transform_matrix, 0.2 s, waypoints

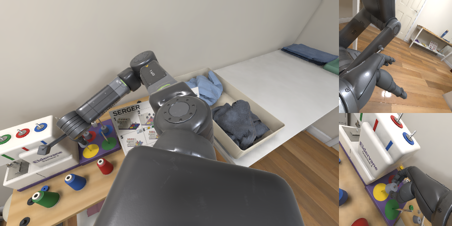R 458 -286 892, 1 -3 -100, 93 -37 2, 22, tips 16 28 124, 24 65 125, 7 65 125, -10 43 56, -22 42 51. L -83 334 552, -77 44 -47, 51 86 -3, 96, tips 15 12 123, 21 -106 124, 4 -106 125, -13 -107 122, -28 -104 102. Base. Head -77 49. Camera 12 -77 1433, 14 -64 -75, -98 -22 1
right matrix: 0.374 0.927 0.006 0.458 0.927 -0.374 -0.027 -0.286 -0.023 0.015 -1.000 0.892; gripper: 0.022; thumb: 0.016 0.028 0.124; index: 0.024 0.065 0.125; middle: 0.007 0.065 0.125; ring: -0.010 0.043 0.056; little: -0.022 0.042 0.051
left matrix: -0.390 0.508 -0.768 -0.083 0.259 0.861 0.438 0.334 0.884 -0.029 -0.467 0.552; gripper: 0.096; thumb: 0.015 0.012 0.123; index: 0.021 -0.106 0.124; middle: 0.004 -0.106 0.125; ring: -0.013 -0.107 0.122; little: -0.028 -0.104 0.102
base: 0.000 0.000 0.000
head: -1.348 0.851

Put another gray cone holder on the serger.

right matrix: 0.374 0.927 0.007 0.459 0.927 -0.374 -0.026 -0.286 -0.021 0.017 -1.000 0.845; gripper: 0.007; thumb: 0.018 0.054 0.114; index: 0.022 0.052 0.121; middle: 0.006 0.052 0.120; ring: -0.010 0.043 0.055
left matrix: -0.388 0.508 -0.769 -0.082 0.260 0.861 0.437 0.334 0.884 -0.030 -0.466 0.552
head: -1.346 0.849
